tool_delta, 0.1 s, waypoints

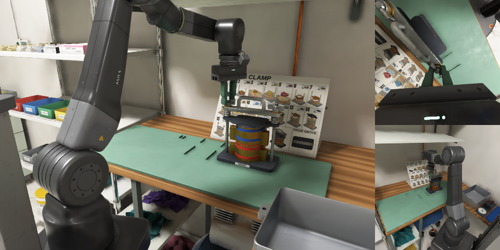R 134 231 904, 0 100 0, -89 0 -45, 19. Base. Camera 448, -1 33 94, 100 2 0

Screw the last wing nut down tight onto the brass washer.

R500500500500500504507 B500499500
